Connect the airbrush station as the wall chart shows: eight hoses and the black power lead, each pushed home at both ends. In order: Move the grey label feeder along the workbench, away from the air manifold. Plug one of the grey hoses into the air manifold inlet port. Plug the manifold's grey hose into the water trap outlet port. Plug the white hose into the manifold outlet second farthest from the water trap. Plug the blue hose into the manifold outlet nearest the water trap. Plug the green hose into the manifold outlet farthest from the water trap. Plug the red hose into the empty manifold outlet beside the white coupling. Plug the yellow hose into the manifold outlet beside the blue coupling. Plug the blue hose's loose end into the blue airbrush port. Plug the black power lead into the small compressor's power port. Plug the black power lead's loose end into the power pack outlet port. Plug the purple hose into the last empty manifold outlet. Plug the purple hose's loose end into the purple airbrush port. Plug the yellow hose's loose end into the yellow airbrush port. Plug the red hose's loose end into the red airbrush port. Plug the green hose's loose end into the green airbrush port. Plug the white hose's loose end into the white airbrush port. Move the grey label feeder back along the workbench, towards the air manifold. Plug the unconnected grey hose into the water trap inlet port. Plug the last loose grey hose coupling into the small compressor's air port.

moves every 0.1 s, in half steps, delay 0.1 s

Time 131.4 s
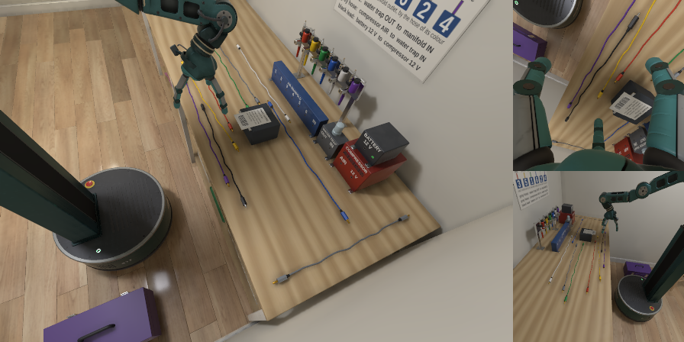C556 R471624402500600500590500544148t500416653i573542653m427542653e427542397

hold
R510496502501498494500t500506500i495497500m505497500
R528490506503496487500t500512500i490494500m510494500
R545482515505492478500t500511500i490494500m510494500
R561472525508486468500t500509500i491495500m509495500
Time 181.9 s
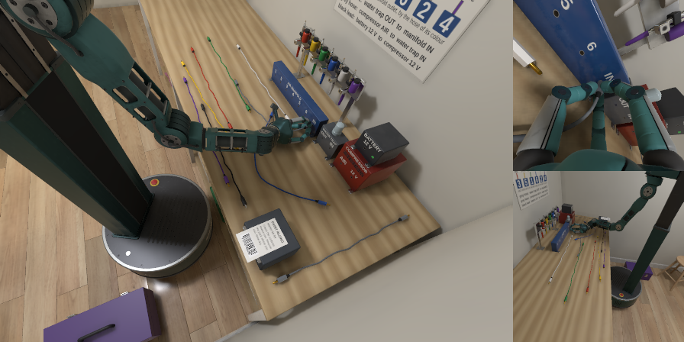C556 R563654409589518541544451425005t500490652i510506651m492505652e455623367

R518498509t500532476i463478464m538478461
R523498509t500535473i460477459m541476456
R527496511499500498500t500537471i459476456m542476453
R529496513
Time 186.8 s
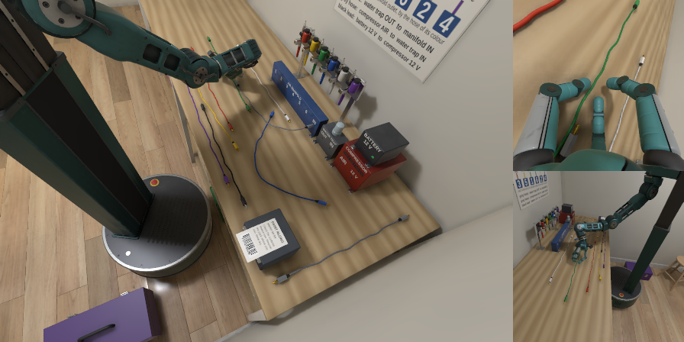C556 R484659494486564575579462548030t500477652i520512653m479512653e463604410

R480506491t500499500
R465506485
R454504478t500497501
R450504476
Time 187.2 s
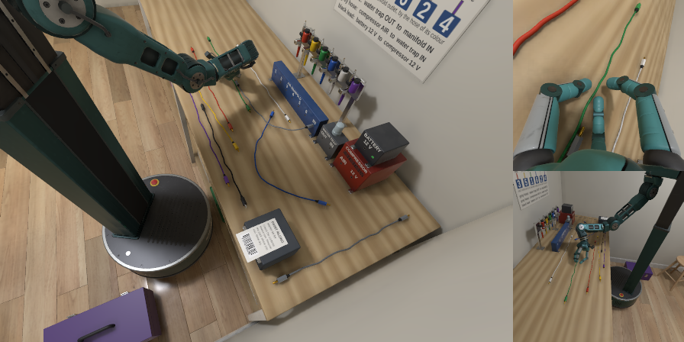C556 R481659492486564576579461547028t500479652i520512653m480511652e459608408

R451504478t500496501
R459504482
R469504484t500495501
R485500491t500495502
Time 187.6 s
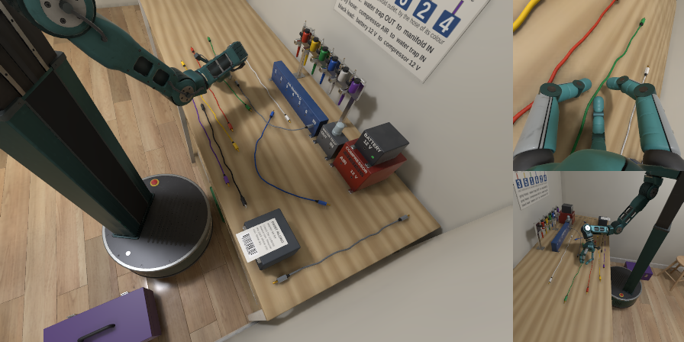C556 R471659488486564576579461547029t500478652i520512653m480511652e451616402

R496496498
R504486502
R505476503
R505464503t500501500
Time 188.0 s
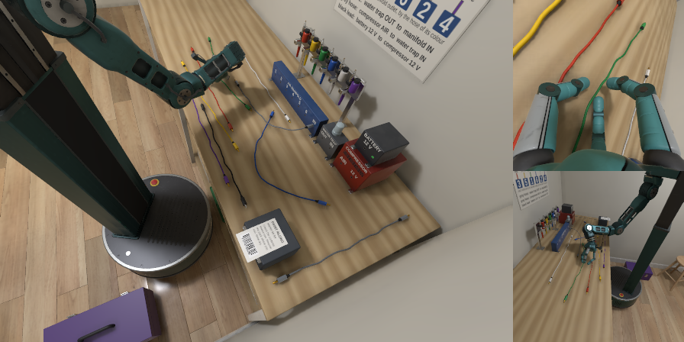C556 R470658487486564575579462548031t500474653i520512653m480512652e450617401

R507460499t500502499
R521476485503502500500t500503499
R536494468506506501500
R542506460507508502500t500501500
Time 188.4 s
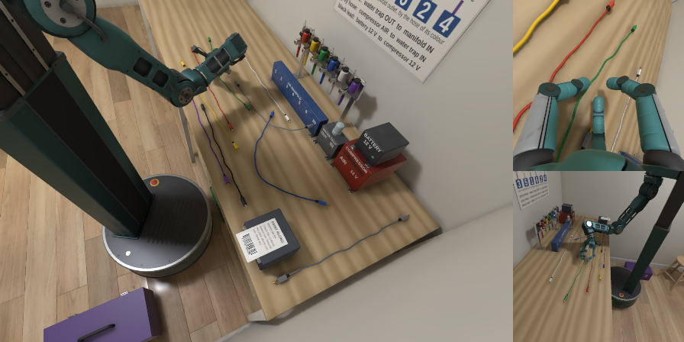C556 R472651486486564576579461547031t500476653i520512653m480512652e452616401

R544508459507508502500
R544508459506506501500
R544506459507506499500
R542506460507508499500
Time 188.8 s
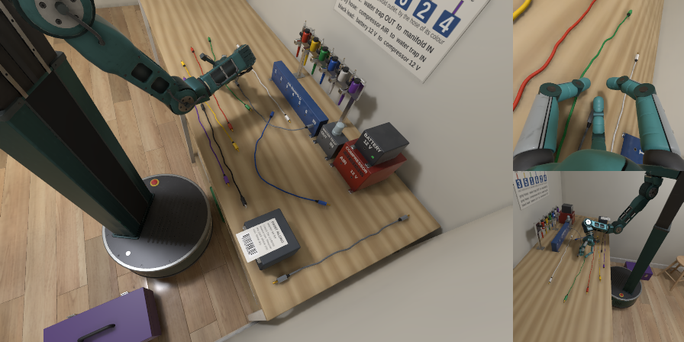C556 R481652478490560579582460541030t500477653i520512653m480512652e454618395

R542508460506508501500
R544506459506508501500
R541506462506508501500
R525504477
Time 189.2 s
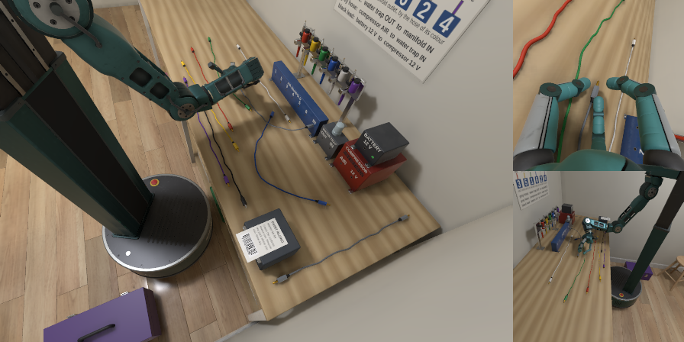C556 R491653470494556583584458534030t500477653i520512653m480512652e456619390

R509502492
R500500500500500500500
hold
R500500500
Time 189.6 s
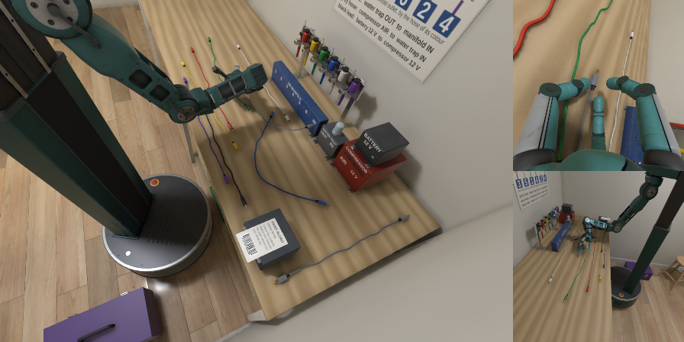C556 R494654467495555584585458532030t500477653i520512653m480512652e456619388

R500490500e500490500
R500478500e500478500
R500472500e500470500
R500478500e500476500
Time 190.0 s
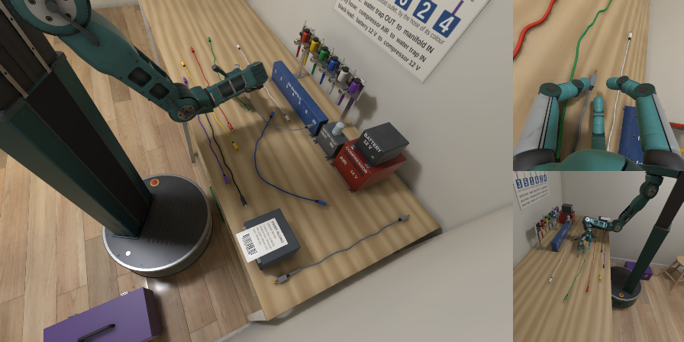C556 R494652467495555584585458532030t500477653i520512653m480512652e456617388

hold
hold
hold
hold
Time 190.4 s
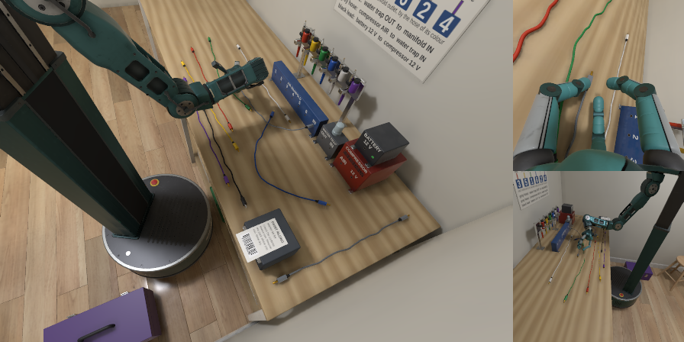C556 R494649467496555584585458532030t500477653i520512653m480512652e456614388

R509496508499500496500
R516496513498498494500
R512502511493494495500
R503510503492492499500
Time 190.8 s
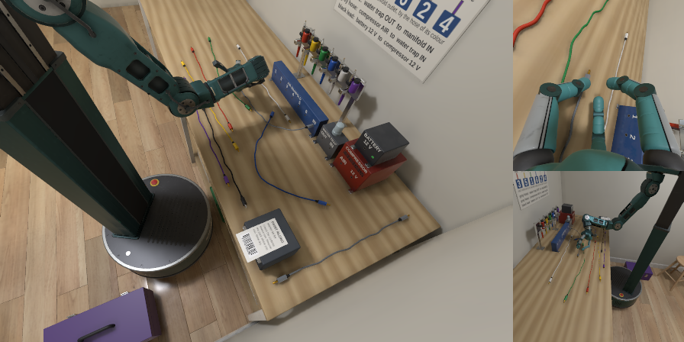C556 R496648468496555583584456533030t500477653i520512653m480512652e458613389

R493514495491492502500
R488514492494492505500
R491510492
hold
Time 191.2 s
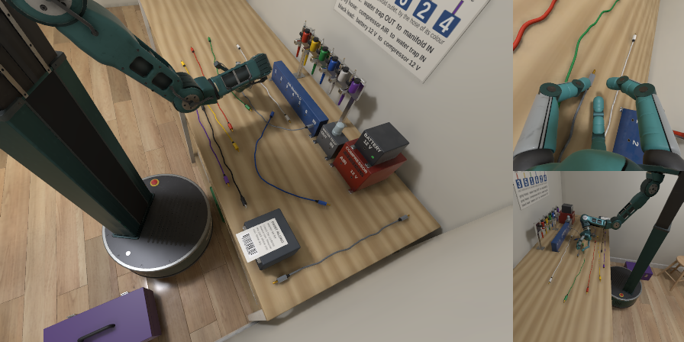C556 R495651468491560580582459540030t500477653i520512653m480512652e460611391

hold
hold
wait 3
R500496500
R500484500e498486501
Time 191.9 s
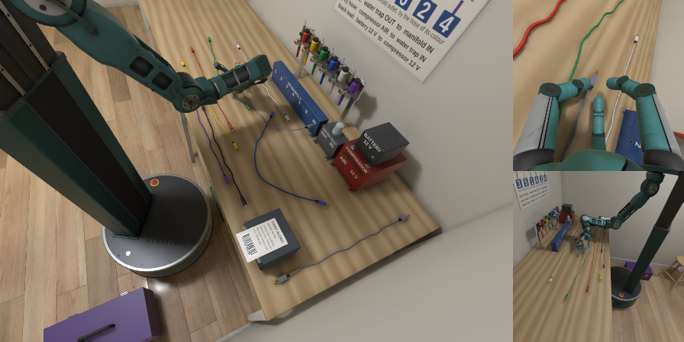C556 R494652467490560579582460540030t500477653i520512653m480512652e460611391

R500474500e498472501
R500472500e500470500
Re499484498
R500496500
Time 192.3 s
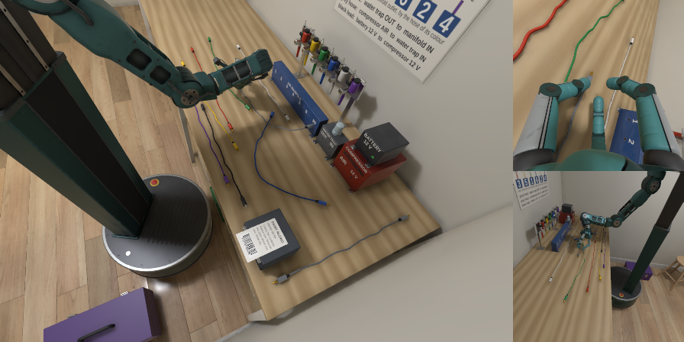C556 R494647467490560580582460540030t500477653i520512653m480512652e460607391

R500500500
hold
hold
R513500507501498494500
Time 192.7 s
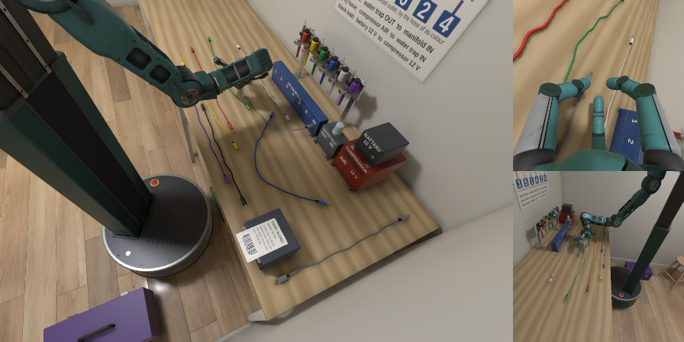C556 R495647467490560579582460540030t500477653i520512653m480512652e460606391

R529504513500494490500
R530512509496486493500
R517518499493478498500
R500518490491480502500
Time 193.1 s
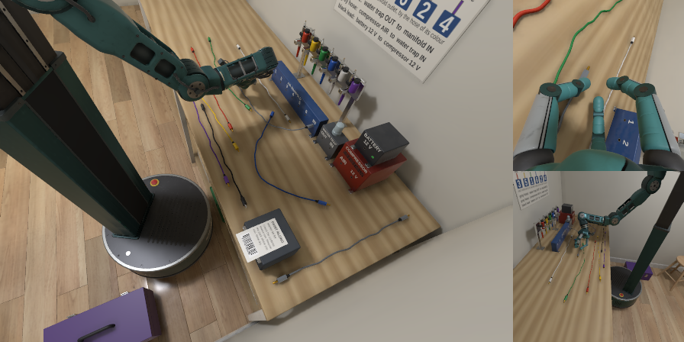C556 R499649469487561578577457547030t500477653i520512653m480512652e464603394

R486516486492488506500
R486510489494494505500
hold
hold
